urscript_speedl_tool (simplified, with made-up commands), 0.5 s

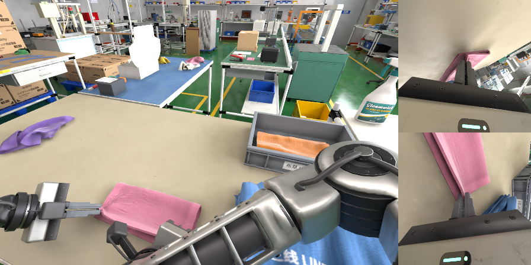R -40 417 187, 18 76 62, 37 -64 68, 3. L -262 417 269, 62 64 44, -1 -56 83, 3. Base. Head 20 34. Camera 447, 0 57 82, 100 0 0

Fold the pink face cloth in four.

right: speedl(in_tool([0.000, 0.000, 0.000, 0.00, 0.00, 0.00]), a=5)
right: rq_move(217)
left: speedl(in_tool([0.000, 0.001, 0.000, 0.00, 0.00, 0.01]), a=5)
left: rq_move(219)
set_base([0.000, 0.000, 0.000])
set_head([0.00, 0.00])
